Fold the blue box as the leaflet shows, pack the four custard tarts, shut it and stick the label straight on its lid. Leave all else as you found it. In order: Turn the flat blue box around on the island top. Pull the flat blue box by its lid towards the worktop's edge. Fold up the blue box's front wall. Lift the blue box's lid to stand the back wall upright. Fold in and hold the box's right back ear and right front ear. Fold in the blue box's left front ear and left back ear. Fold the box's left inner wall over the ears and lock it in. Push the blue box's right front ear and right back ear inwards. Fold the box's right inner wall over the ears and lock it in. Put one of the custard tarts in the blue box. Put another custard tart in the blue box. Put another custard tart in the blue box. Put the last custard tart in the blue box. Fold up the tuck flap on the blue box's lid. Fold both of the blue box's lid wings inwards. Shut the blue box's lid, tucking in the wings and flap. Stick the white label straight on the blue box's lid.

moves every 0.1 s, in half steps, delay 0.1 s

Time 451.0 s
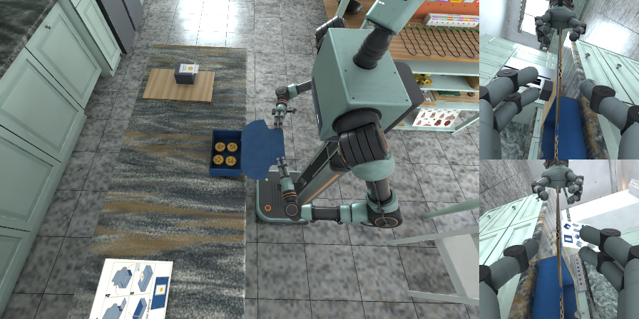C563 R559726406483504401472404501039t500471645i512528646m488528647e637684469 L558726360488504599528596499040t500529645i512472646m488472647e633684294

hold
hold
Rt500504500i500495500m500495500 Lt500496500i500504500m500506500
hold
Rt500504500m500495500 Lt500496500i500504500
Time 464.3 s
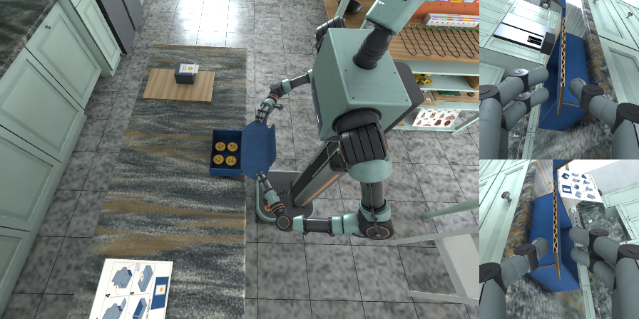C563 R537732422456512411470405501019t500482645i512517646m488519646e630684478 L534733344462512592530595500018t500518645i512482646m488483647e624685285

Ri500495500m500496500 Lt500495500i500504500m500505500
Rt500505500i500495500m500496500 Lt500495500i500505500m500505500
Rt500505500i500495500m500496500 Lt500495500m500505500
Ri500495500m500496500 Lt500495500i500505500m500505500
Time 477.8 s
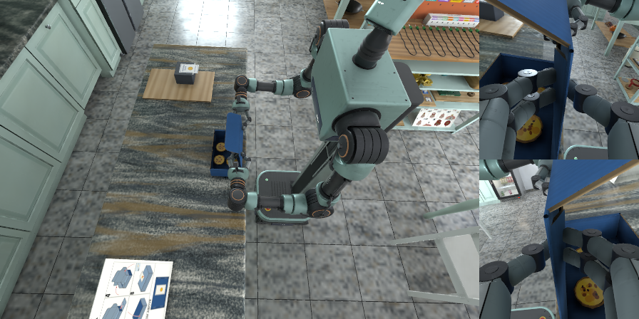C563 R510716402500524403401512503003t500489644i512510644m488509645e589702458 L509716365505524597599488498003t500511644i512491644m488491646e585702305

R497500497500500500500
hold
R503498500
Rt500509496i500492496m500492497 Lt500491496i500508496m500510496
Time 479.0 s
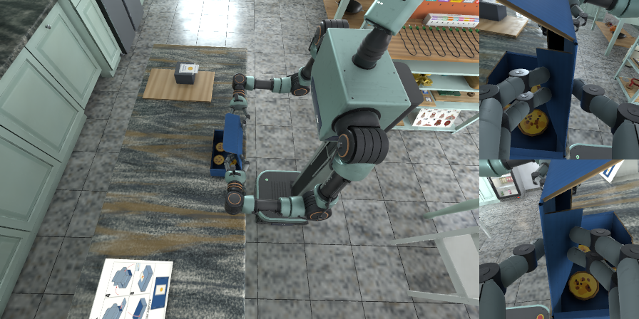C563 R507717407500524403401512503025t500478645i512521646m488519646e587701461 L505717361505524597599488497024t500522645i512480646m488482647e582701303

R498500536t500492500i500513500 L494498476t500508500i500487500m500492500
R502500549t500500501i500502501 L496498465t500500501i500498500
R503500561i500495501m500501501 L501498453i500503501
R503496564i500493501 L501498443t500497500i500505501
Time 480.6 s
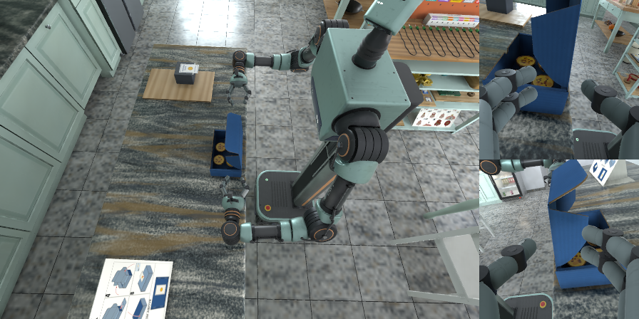C563 R507704433500524403401512503045t500468646i512530647m488530647e587689488 L504719334505524597599488497044t500531645i512470647m488470646e579693284

hold
hold
hold
R504492495499498510500t500498500i500502500m500502500 L511506502498504514500t500495500i500505500m500505500
R505484491500498521500 L520516504497506531500
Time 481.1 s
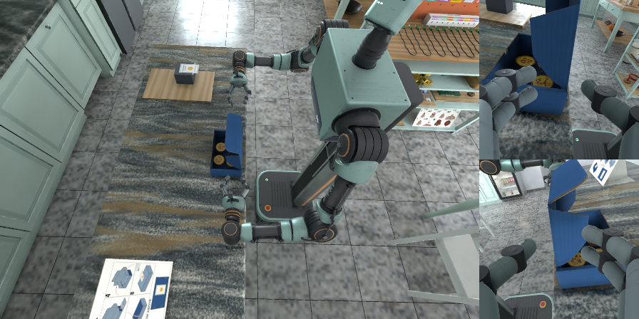C563 R507704433500524403401512503045t500468646i512530647m488530647e587689488 L504719335505524597599488497044t500531645i512470647m488470646e579693284

R505480491500498524500 L526520507496506539500i500505500
R506480490499498526500 L527518505494506537500t500495500i500505500m500505500
R504480490499498526500 L527518505494506537500t500496500i500505500m500505500
R504480490499498526500 L524520505496506539500t500496500i500505500
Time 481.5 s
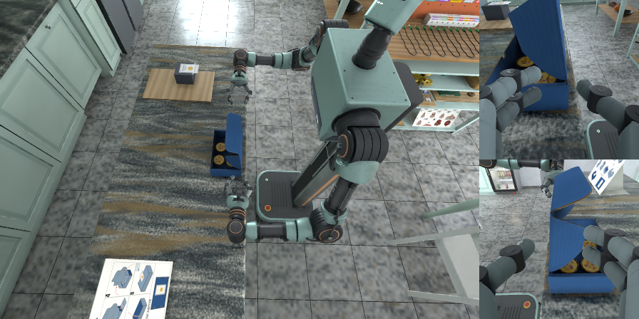C563 R507701431498524403400496501048t500467646i512532647m488532647e588688490 L508723336503528596599512493033t500526645i512475647m488475646e585693283

R505482491500498524500 L524520505496506536500t500496500i500505500m500504500
R505482491500500524500 L524520505496506536500t500496500i500505500m500504500
R504480490499498526500 L524518505494506537500t500496500i500505500m500504500
R505480491499498526500 L526518507494506537500t500496500i500505500m500504500
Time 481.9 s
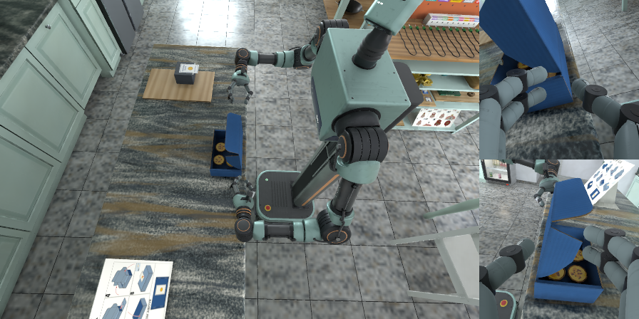C563 R508697429494523403403477500048t500467646i512532647m488532647e590687492 L513728337499532595591539488023t500521645i512481647m488480646e591693282

R505480491498498524500 L526520507494506537500t500496500i500505500m500504500
R505482491498498524500 L526520504496506539500t500496500i500505500m500504500
R504482490499498526500 L526520504497508537500t500496500i500505500m500504500
R505480488500500524500 L524520505496508536500t500496500i500505500m500504500
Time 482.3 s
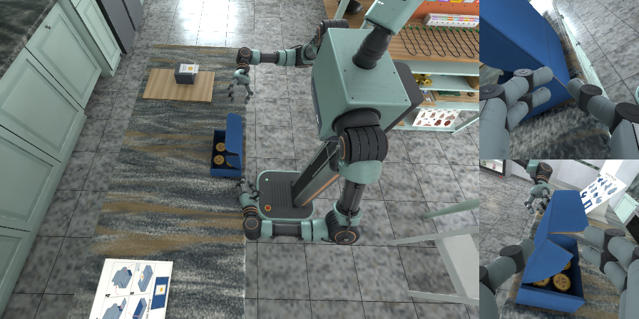C563 R508693427492521402408460499048t500467646i512532647m488532647e592686493 L518733338494534594576562482013t500516645i512486647m488485646e598692282

R505480488500498524500 L526520507494506537500t500496500i500505500m500505500
R505482488499498526500 L526520507496506539500t500496500i500505500m500505500
R503482487499498526500 L524520505496506539500t500496500i500505500m500505500
R505482485499498526500 L524520505494506537500t500496500i500504500m500505500
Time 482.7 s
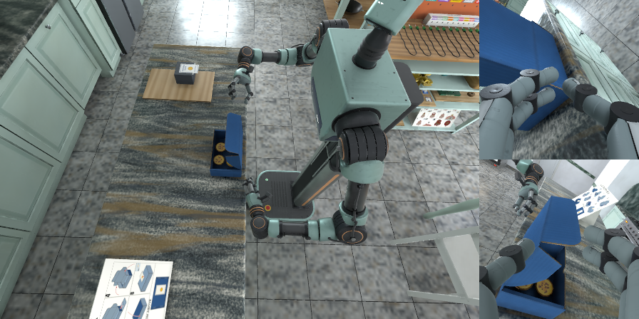C563 R508690424489519402417444498048t500467646i512532647m488532647e593685494 L523737339489535593556580476004t500511645i512492647m488490646e605691282

R504482480499498526500 L524520505494506537500t500496500m500505500
R504484474499500523500 L525520508494506537500t500499500m500501500
R503490460499500520500 L525520514494506537500t500493497i500506497m500505497
R502496449500498516500 L523518522496506536500t500485492i500513494m500511494
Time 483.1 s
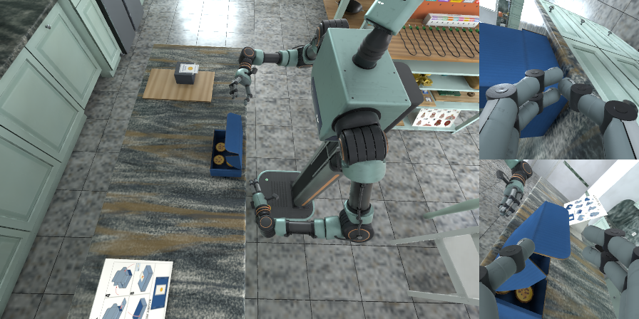C563 R509686420487516402429429498048t500467646i512532647m488532647e594686492 L528742341484535592531591471000t500507645i512495647m488495647e610690284

R501500443 L515516544498506530500t500477487i500519490m500518491
R500506442500500503500 L503512566497504521500t500484491i500514493m500512494
R500510442 L492506583498502511500t500491496i500508497m500506498
R500510445 L488500587t500499499i500502499m500501500
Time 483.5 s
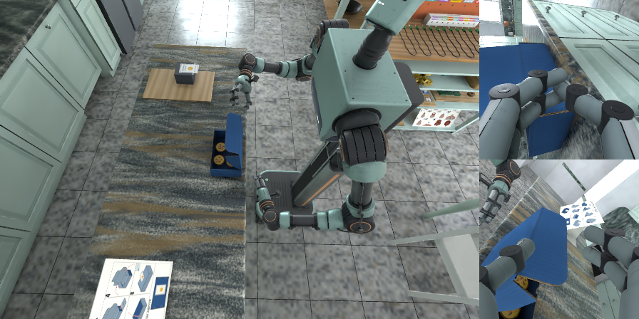C563 R509687408487515402434425497048t500467646i512532647m488532647e593696477 L530746350480533592509594468000t500503643i512499645m488498644e615693293

R501510450 L486498586t500503500i500499500m500498501
R500512455 L485496579t500502500i500499500
R498516466 L483498562
R497520479 L481498547
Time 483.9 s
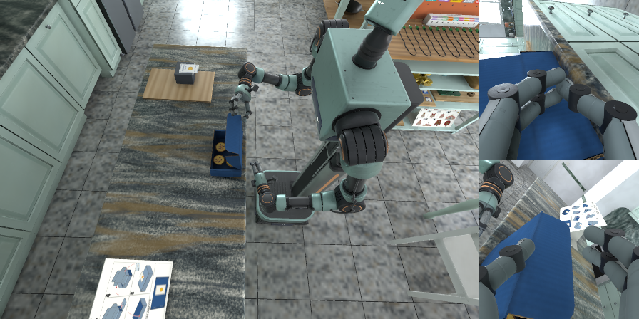C563 R508689397487515402434424498048t500467646i512532647m488532647e592702460 L527746368479533592507594468000t500506644i512497646m488497645e614699311

R496522489 L480498536
R497522495 L481498528t500499500
R497522497 L479500527
R497522500 L481498526
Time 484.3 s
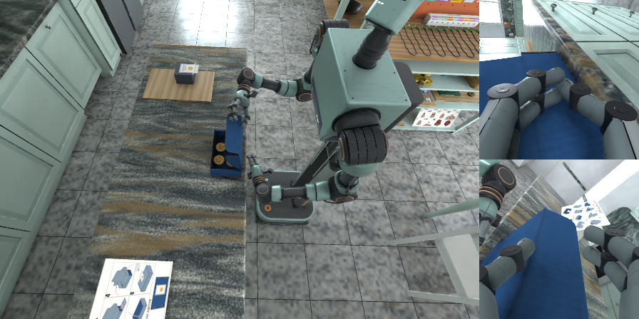C563 R507694394487515402434424497048t500467646i512532647m488532647e592703453 L523746376479533592507594468000t500506644i512497646m488496645e610701321

R497520500 L481498526
R497518500 L482498524m500501500
R499510502 L490498515i500501500
hold
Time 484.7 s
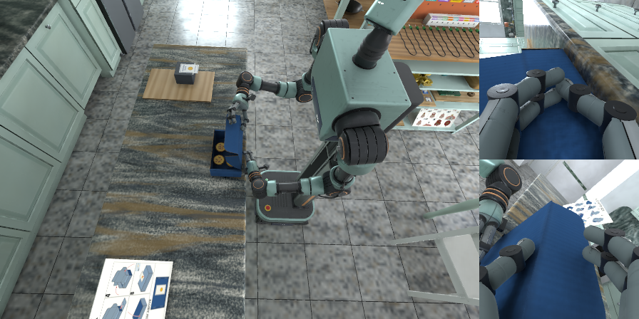C563 R506699394487515402434425497048t500467646i512532647m488532647e592703452 L518746382479533592507594468000t500505644i512497646m488496646e606702326

hold
hold
hold
R490504499500500484500
R476510500499500470500 Lt500499500i500501499
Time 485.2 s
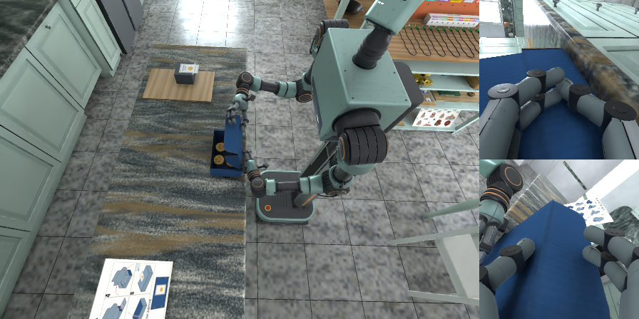C563 R506699394487515402434425497048t500466646i512532647m488532647e592703453 L518746382479533592507594468000t500506644i512497646m488497646e606702327

R469512499499500465500
R469512499499500465500 L500498500
R470512501500500463500
R473514501500500463500
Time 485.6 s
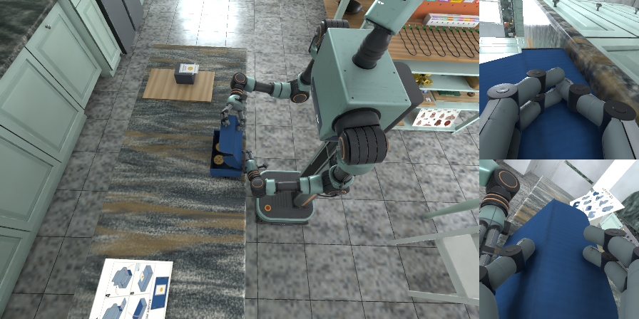C563 R499702394491517402418442498049t500466646i512532647m488532647e584703451 L518746383479533592508594468000t500505644i512497646m488497646e606702327

R473518501500500463500m500500499 Lt500499500
R473522501500500463500
R474526499499500465500
R476528500499500465500m500498500
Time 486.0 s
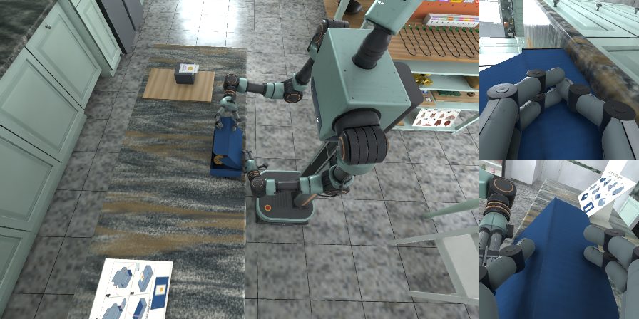C563 R493706395496518402406466498049t500466646i512532647m488534647e575702450 L518746383479533592508594468000t500505645i512497646m488497646e606702327

R480530501499500465500
R483530501501500469500m500497500
R484532500499500473500
R487534500500500476500m500496500
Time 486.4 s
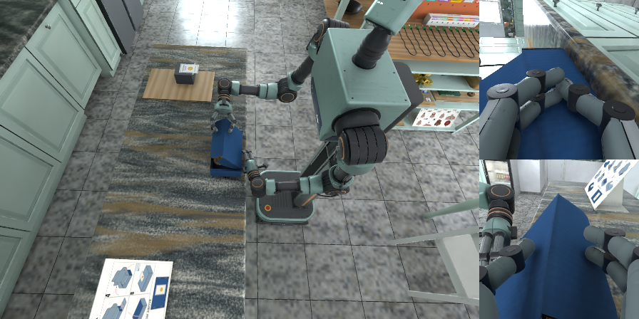C563 R488713395500518402400491498050t500466646i512532647m488534647e568700449 L518746383479533592508594468000t500505645i512497646m488497646e606702327

R490538499500500476500
R494536500501502480500m500495500
R497536500500502484500
R498538499500500484500m500495499
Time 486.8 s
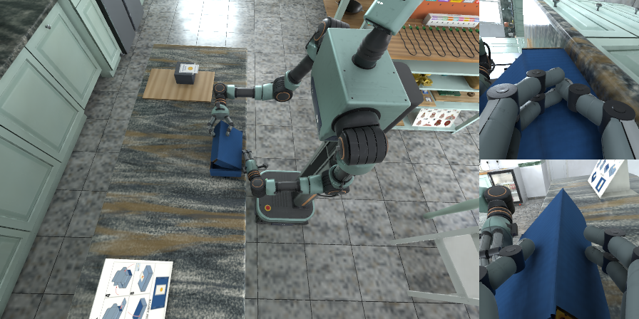C563 R485720395503517401400508498049t500466646i512532647m488534647e562698448 L518746383479533592508594468000t500505645i512497646m488497646e606702327

R498538499500500484500m500494499
R494536500500500484500
R490532499501500490500
R487524500501500496500m500494499
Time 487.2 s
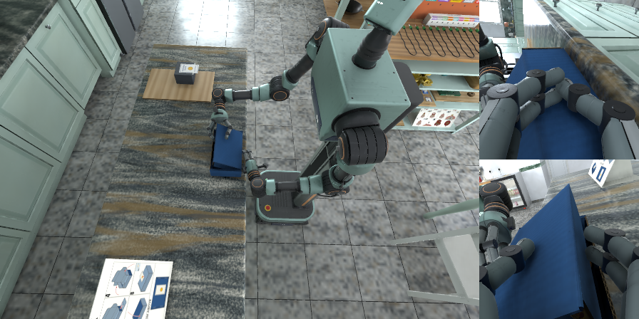C563 R484728395505515401402520498049t500466646i512532647m488534647e557696448 L518746383479533592508594468000t500505645i512497646m488497646e606702327

R493514499
Rt500502499
R503500500t500503499m500493499
Rt500504499i500498500m500496499
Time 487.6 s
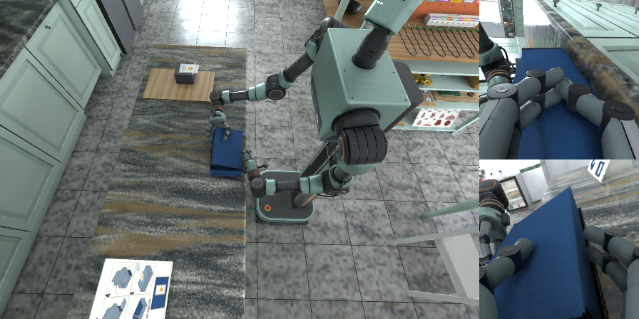C563 R482732395505516401403522498051t500464646i512532647m488534647e553694448 L518746383479533592508594468000t500505645i512497646m488497646e606702327

R501498498502500501500t500507499i500495499m500494499
R494494495507498504500t500511499i500493499m500492499
R487490491513496506500i500494499
R481486489516494509500t500508499m500491499
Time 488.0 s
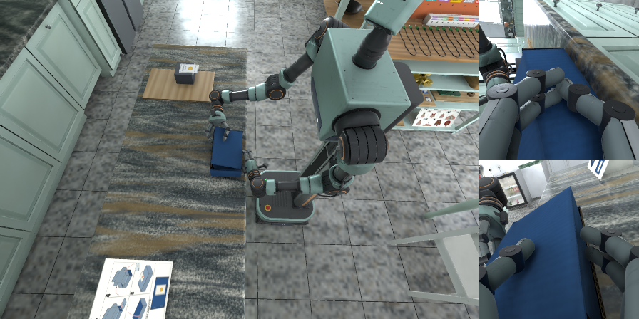C563 R481731395506519402402521498044t500468645i512527646m488532646e553694447 L518746383479533592507594468000t500505645i512497646m488497646e606702327

R481488489519494511500t500506499i500497500
R479494490523496517500t500500499i500503500m500501500
R482500493523498522500t500494501i500507501m500507501
R490508496519498521500t500492501m500507501
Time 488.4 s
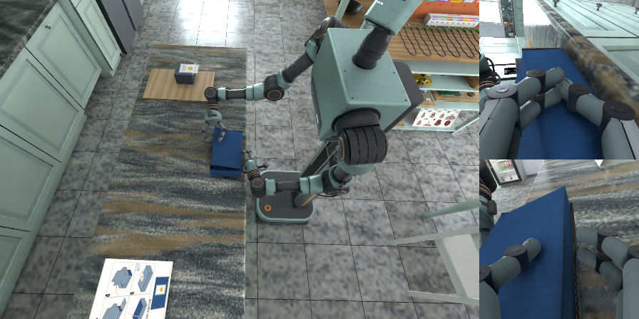C563 R477730393507534406401512497037t500472645i512526646m488526646e550693445 L518746383479533592508594468000t500505645i512497646m488497646e606702327

R496508499511498512500t500493501
R500504500505500504500
hold
hold
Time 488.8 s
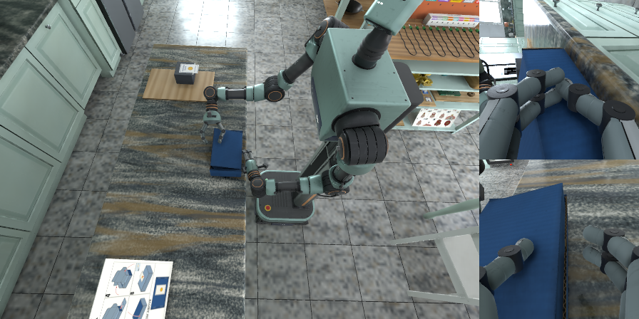C563 R475732392505541409400504497050t500465646i512532646m488532647e551693444 L518746383479533592508594468000t500505645i512497646m488497646e606702327

R500512500506500505500
R497524500511500509500t500499500
R497528500509500508500
R497522500507500504500t500501500
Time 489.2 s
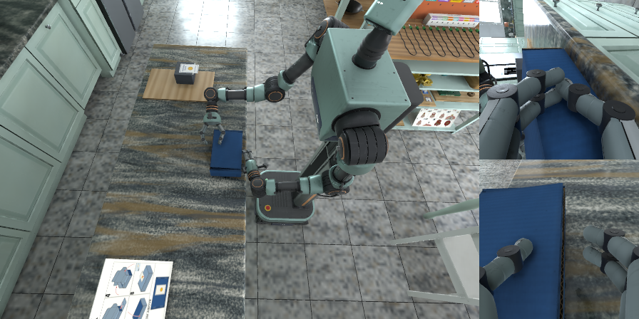C563 R475735393503545411400501497051t500464646i512532647m488532647e551693443 L518746383479533592507594468000t500505645i512497646m488497646e606702327

R500512500
Rt500502500
Rt500503500
R500502500t500503500
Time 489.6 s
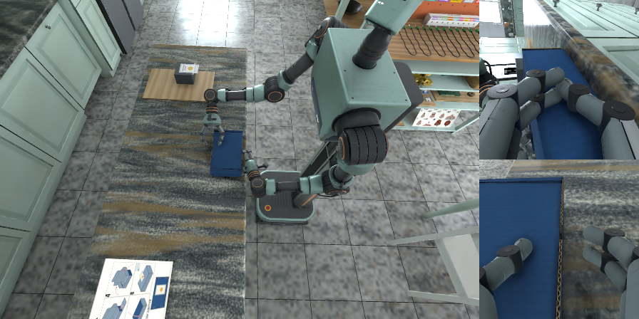C563 R474737393503547412400500497051t500464646i512532647m488532647e550693443 L518746383479533592507594468000t500505645i512497646m488497646e606702327

Rt500503500
Rt500504500
R502498501 L503496497
R502484504t500505499 L519486482
R503466508t500504499 L534474463
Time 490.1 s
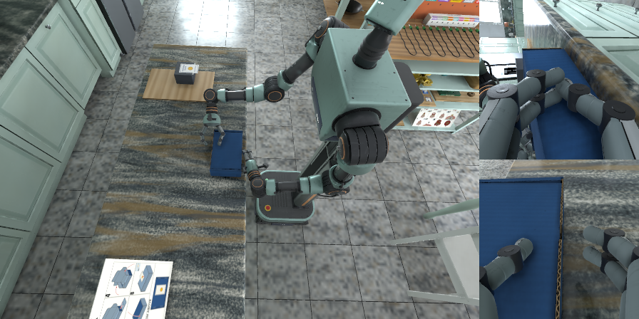C563 R474737393503547412400501497049t500465646i512532647m488532647e550693443 L518745382479533592507594468000t500505645i512497646m488497646e606702327

R504452511t500501500 L538460453
R504446514t500499500 L533444447
R503442521t500498500 L518428442
R502440528 L504420440
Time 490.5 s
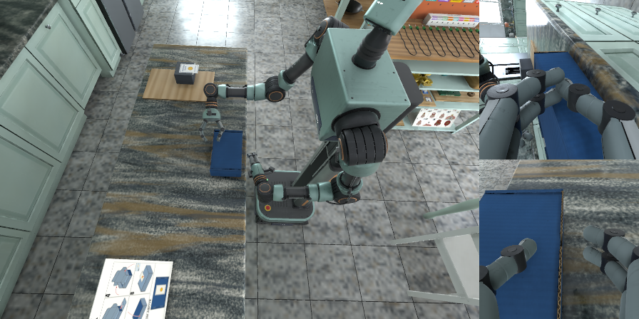C563 R474729395502548412400500497046t500468645i512532647m488532647e552694444 L524737373479533592508594467000t500505645i512497646m488497646e614699316

R500434534t500499500 L498414441
R500428540 L498412441
R503426539 L501414443
R506432536 L503420447
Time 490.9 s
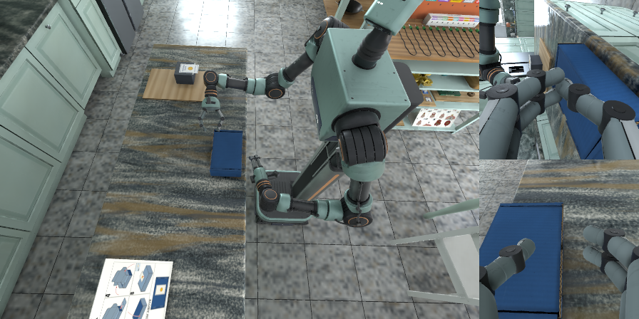C563 R474715402502548412400500497048t500467645i512532647m488532647e552693450 L524719360479534592508594467000t500505645i512497646m488497646e615693293

R505452525 L502444464
R504478511 L500476484
hold
R500500503
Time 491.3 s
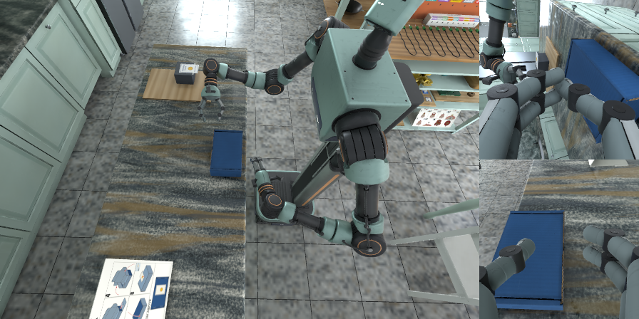C563 R475705407503548412400500497048t500467645i512532647m488532647e551692454 L525708352480533592508594468000t500505645i512497646m488497646e611681272

hold
R502498501t500501500i500498500m500498500
R501474508502500504500t500505500i500495500m500495500 L500476500501498496500
R499442523503502508500 L496446499505498488500
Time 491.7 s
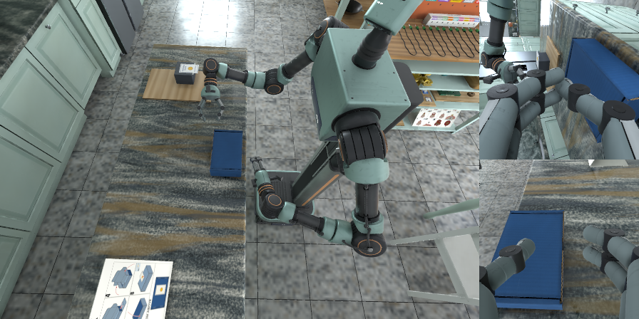C563 R474705408503547412400500497048t500467645i512532647m488532647e551692454 L524708352479533592508594468000t500505645i512497646m488497646e611681272

R495450543508504518500t500505500i500495500m500495500 L489444498507496480500
R492488564512506526500t500502500i500499500m500498500 L484466497509494471500
R489514577512508532500t500508499i500494499m500493499 L483482498512494468500
R489520583514510533500t500501500i500499500m500499500 L483490498512494468500
